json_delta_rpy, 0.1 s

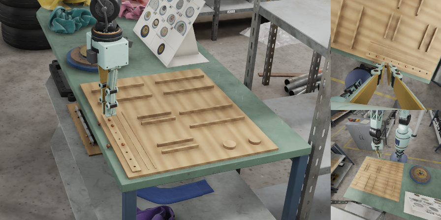R 643 200 94, 1 0 -100, 77 -63 0, 9. Base. Camera 1235 -1117 919, -26 83 -50, 95 32 4

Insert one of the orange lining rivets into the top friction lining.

{"arm": {"position": {"x": -9.0, "y": 20.4, "z": 1.9}, "rotation": {"roll": -0.1, "pitch": 0.0, "yaw": 1.1}, "grip": 0.00}}
